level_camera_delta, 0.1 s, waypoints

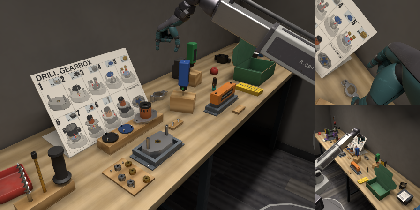R 34 299 1047, 2 100 -1, -93 2 38, 40, tips 15 7 122, 15 88 122, 6 37 87, -9 31 78, -19 32 71. Base. Camera 575, 0 48 88, 100 1 0

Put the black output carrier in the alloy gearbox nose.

R472524460499505499492t500504500i500496501m500500500r500500500l501500499
